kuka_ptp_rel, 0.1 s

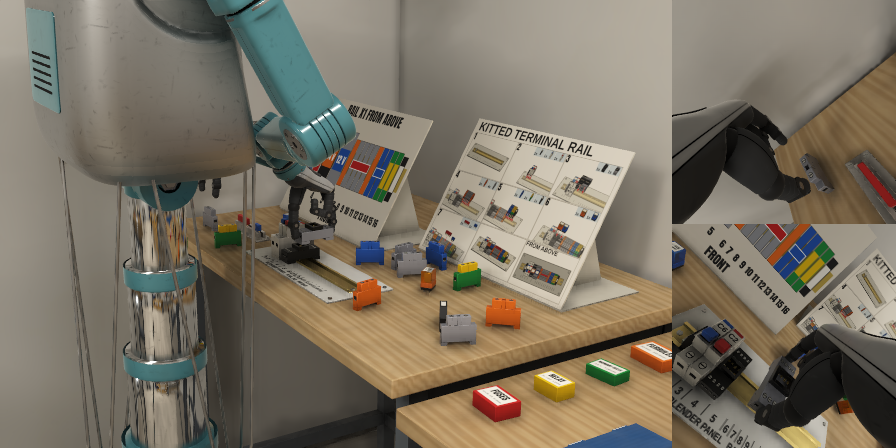R joints 31 7 -87 87 -7 -78 86, 327 44 903, 0 0 -100, 100 6 -1, 44, tips 15 7 125, 15 88 126, 6 45 63. L joints -14 20 -2 106 -18 -96 99, 266 423 913, 0 0 -100, 6 -100 0, 35, tips 15 -13 125, 15 -81 126, 6 -43 74. Torso joints 520. Base. Camera -498 -1468 1402, 48 83 -27, 87 -50 0

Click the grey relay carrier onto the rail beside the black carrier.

R: PTP_REL {A1 -0.35, A2 -1.63, A3 0.18, A4 -2.48, A5 -0.27, A6 0.27, A7 0.59}
R: GRIP(28.6)
L: PTP_REL {A1 0.01, A2 0.02, A3 0.03, A4 -0.06, A5 0.04, A6 0.05, A7 -0.01}
L: GRIP(34.7)
